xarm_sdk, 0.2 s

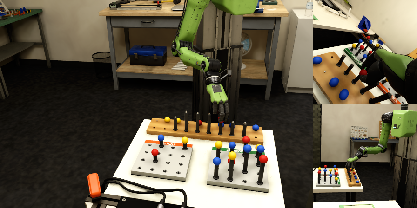R 433 -255 99, 17 -3 -99, 97 -20 17, 16, tips 16 32 123, 26 63 125, 7 63 125, -10 43 56. Camera 1395 -788 742, -85 23 -47, 28 96 -5
arm.set_servo_cartesian([433.0, -255.4, 99.4, 170.2, -0.2, 78.6])
arm.set_gripper_position(141)
arm.move_thumb(16.3, 32.4, 123.3)
arm.move_index(25.6, 63.2, 125.1)
arm.move_middle(6.5, 63.3, 124.5)
arm.move_ring(-10.1, 43.0, 56.0)

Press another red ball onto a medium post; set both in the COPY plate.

arm.set_servo_cartesian([432.8, -255.5, 110.2, 171.1, -0.1, 78.2])
arm.set_gripper_position(10)
arm.move_thumb(19.3, 63.4, 109.3)
arm.move_index(21.1, 45.4, 119.1)
arm.move_middle(5.5, 47.4, 117.5)
arm.move_ring(-10.1, 43.1, 56.0)
